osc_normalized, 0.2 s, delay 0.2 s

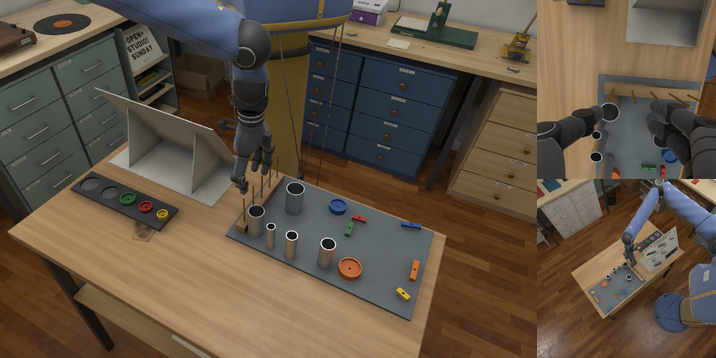R 637 -301 182, 1 0 -100, -73 69 0, 62, tips 0 -43 177, 15 42 178, -15 42 178. Base. Camera 1317 -474 853, -68 22 -70, 28 96 3

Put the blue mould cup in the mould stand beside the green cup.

[0.029, 0.285, 0.024, 0.000, 0.000, 0.000, 0.17, 0.000, 0.000, 0.000, 0.000, 0.000, 0.000, 0.000, 0.000, 0.000, 0.000, 0.000, 0.000]
